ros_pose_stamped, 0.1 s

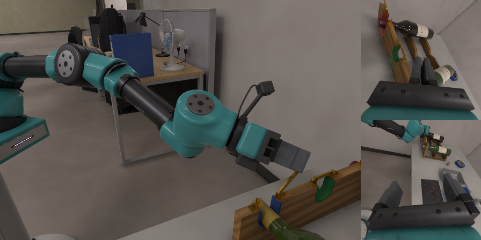R 507 -284 264, 80 50 -33, 60 -67 44, 94. L 1019 6 166, 96 0 -30, 14 -88 46, 6. Camera 946 -373 407, -31 85 -43, 94 33 -3
right_pose: {position: {x: 0.5074, y: -0.2839, z: 0.2645}, orientation: {x: -0.706, y: -0.405, z: -0.580, w: 0.023}}
right_gripper: {position: 0.0940}
left_pose: {position: {x: 1.0186, y: 0.0065, z: 0.1660}, orientation: {x: 0.780, y: 0.199, z: 0.574, w: 0.148}}
left_gripper: {position: 0.0063}

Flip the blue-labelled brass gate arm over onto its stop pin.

right_pose: {position: {x: 0.5076, y: -0.2839, z: 0.2644}, orientation: {x: -0.706, y: -0.405, z: -0.580, w: 0.024}}
left_pose: {position: {x: 1.0235, y: 0.0120, z: 0.1548}, orientation: {x: 0.758, y: 0.259, z: 0.565, w: 0.197}}
left_gripper: {position: 0.0049}
